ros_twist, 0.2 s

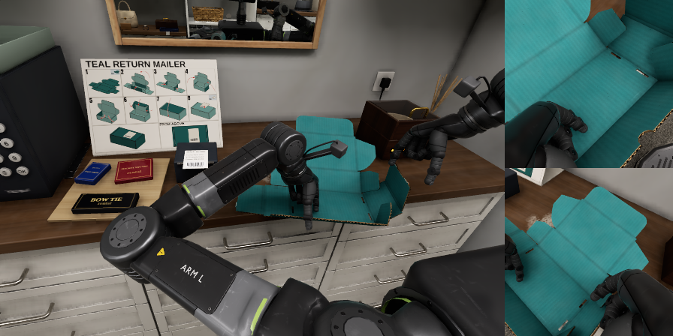R 362 -106 171, -21 29 -93, 98 6 -20, 59, tips 15 -4 125, 15 97 125, 7 43 74, -10 40 66, -21 39 59. L 385 90 37, -45 -13 -89, -76 58 30, 60, tips 15 4 125, 15 -97 126, 6 -44 74, -10 -41 66, -21 -39 60. Base. Camera -15 356 485, 79 -21 -58, -22 -97 6

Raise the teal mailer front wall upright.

right_twist: {linear: {x: -0.001, y: 0.190, z: -0.103}, angular: {x: 0.00, y: 0.07, z: 0.06}}
right_gripper: {position: 0.059}
right_thumb: {thumb_x: 0.000, thumb_y: 0.000, thumb_z: 0.000}
right_index: {index_x: 0.000, index_y: 0.000, index_z: 0.000}
right_middle: {middle_x: 0.000, middle_y: 0.000, middle_z: 0.000}
right_ring: {ring_x: 0.000, ring_y: 0.000, ring_z: 0.000}
right_little: {little_x: 0.000, little_y: 0.000, little_z: 0.000}
left_twist: {linear: {x: 0.000, y: 0.002, z: 0.000}, angular: {x: 0.00, y: 0.00, z: 0.00}}
left_gripper: {position: 0.060}
left_thumb: {thumb_x: 0.000, thumb_y: 0.000, thumb_z: 0.000}
left_index: {index_x: 0.000, index_y: 0.000, index_z: 0.000}
left_middle: {middle_x: 0.000, middle_y: 0.000, middle_z: 0.000}
left_ring: {ring_x: 0.000, ring_y: 0.000, ring_z: 0.000}
left_little: {little_x: 0.000, little_y: 0.000, little_z: 0.000}
cmd_vel: {linear: {x: 0.000, y: 0.000}, angular: {z: 0.00}}
